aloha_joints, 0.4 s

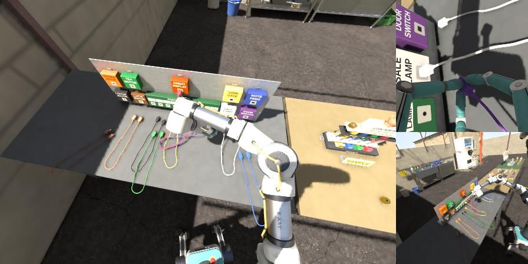R joints 144 13 -119 70 -96 104 118, 768 -184 64, 23 -68 -70, -21 67 -71, 9, tips 0 -5 197, 13 5 199, -12 5 199. Torso joints 86. Base. Camera 401 -15 751, 45 -8 -89, -18 -98 0
[2.508, 0.222, -2.072, 1.223, -1.669, 1.821, 2.051, 0.05, 0.000, -0.005, 0.197, 0.013, 0.005, 0.199, -0.012, 0.005, 0.199, 0.086, 0.000, 0.000, 0.000]

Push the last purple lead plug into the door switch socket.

[2.654, 0.444, -2.060, 1.581, -1.776, 1.686, 1.893, 0.05, 0.000, 0.005, 0.193, -0.013, -0.005, 0.188, 0.014, -0.005, 0.188, 0.086, 0.000, 0.000, 0.000]
